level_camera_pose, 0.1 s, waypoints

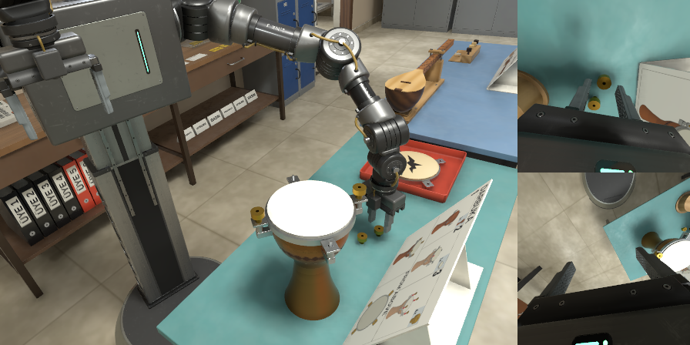R -330 235 539, 0 100 0, 80 0 60, 110. L 269 731 764, 1 100 0, 55 0 -84, 44. Base. Camera 780, -6 57 82, 100 10 0
R418559385500600500580500560110 L567683441501600500555500416044 B500500500

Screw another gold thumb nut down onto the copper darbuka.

R417559385 L568688441501600500539500408044
